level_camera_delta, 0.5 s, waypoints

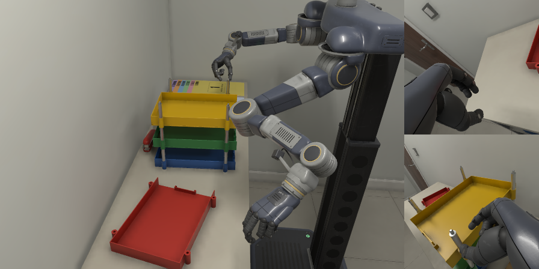R 103 562 1431, 23 63 -74, -94 -5 -33, 17, tips 15 25 125, 15 70 126, 6 43 73, -10 42 64, -22 40 58. L 140 647 593, -15 98 -9, 86 17 48, 28, tips 15 -25 125, 24 -68 126, 7 -69 125, -10 -41 66, -22 -39 60. Base. Camera 868, 0 52 86, 100 0 0

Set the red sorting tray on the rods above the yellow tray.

R482456514543458532501t500500500i500500500m500500500r500498502l501499502 L500500500500500500499t500500500i500501500m500500500r500500500l500500500 B500500500
